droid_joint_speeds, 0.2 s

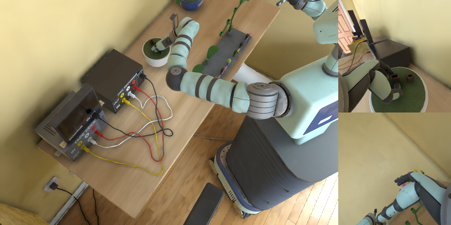R joints 23 40 -7 121 -102 27 -131, 490 -127 325, 7 99 12, 98 -9 19, 81, tips 13 -10 103, 18 89 104, 3 90 105. L joints 66 53 -61 83 79 -131 -152, 610 374 117, 54 19 -82, 34 -94 1, 3, tips 13 -26 91, 16 -46 93, 5 -38 53. Torso joints 242. Base. Camera -211 701 1182, 41 -20 -89, -44 -90 0

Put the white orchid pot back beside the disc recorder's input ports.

[0.00, 0.00, 0.00, 0.00, 0.00, 0.00, 0.00, 0.00, 0.000, 0.000, 0.000, 0.000, 0.000, 0.000, 0.000, 0.000, 0.000, -0.05, 0.27, -0.05, 0.71, 0.74, -0.74, 0.89, 1.00, 0.000, 0.000, 0.000, 0.000, 0.000, 0.000, 0.000, 0.000, 0.000, 0.000, 0.000, 0.000, 0.00]
